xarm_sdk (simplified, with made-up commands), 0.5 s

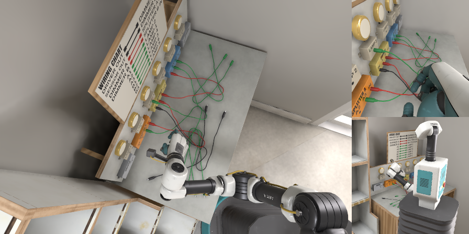R 434 -435 981, 44 -26 -86, -53 -85 -2, 10, tips 17 29 106, 17 65 108, 6 43 74, -10 40 66, -21 39 60. Base. Camera 339 -236 1985, 5 -29 -96, -100 1 -6
arm.set_servo_cartesian([433.7, -434.7, 981.4, -178.7, -30.7, -32.5])
arm.set_gripper_position(85)
arm.move_thumb(17.0, 29.5, 106.3)
arm.move_index(17.4, 64.8, 108.1)
arm.move_middle(6.3, 43.4, 73.9)
arm.move_ring(-9.8, 40.1, 66.1)
arm.move_little(-21.0, 39.4, 59.6)
base.move(0.0, 0.0, 0.0)

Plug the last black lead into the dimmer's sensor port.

arm.set_servo_cartesian([349.2, -504.0, 925.0, -180.8, -33.1, -42.2])
arm.set_gripper_position(87)
arm.move_thumb(16.7, 29.6, 106.0)
arm.move_index(17.4, 64.5, 108.0)
arm.move_middle(6.3, 43.5, 73.5)
arm.move_ring(-9.9, 40.3, 65.3)
arm.move_little(-21.7, 39.4, 59.1)
base.move(0.0, 0.1, 0.0)
